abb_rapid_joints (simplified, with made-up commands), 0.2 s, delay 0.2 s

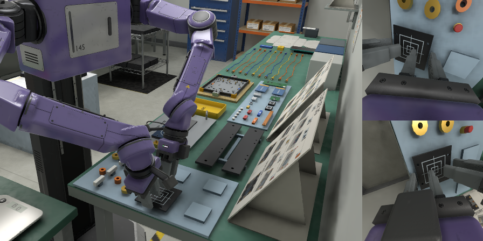R joints 76 48 75 92 -65 -64 -133, 492 -164 41, -5 34 -94, -15 93 34, 30. L joints 87 7 60 81 -72 -46 92, 479 -83 40, 5 -34 -94, -15 93 -34, 30. Torso joints 821. Base. Camera 930 -688 597, -50 75 -44, 82 58 4
T_ROB_R: MoveAbsJ [76.5,47.6,75.3,92.1,-64.5,-63.9,-133.2], v10, fine, tool0;
T_ROB_R: g_MoveTo 29.9;
T_ROB_L: MoveAbsJ [86.9,7.0,59.9,80.6,-72.3,-46.2,92.4], v10, fine, tool0;
T_ROB_L: g_MoveTo 30.4;
Set_torso [820.8];
Set_base [0.0,0.0,0.0];

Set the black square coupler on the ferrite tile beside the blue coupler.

T_ROB_R: MoveAbsJ [75.6,46.0,74.7,91.2,-65.7,-62.2,-133.0], v40, fine, tool0;
T_ROB_L: MoveAbsJ [84.6,5.3,60.6,77.5,-72.8,-46.5,91.7], v80, fine, tool0;
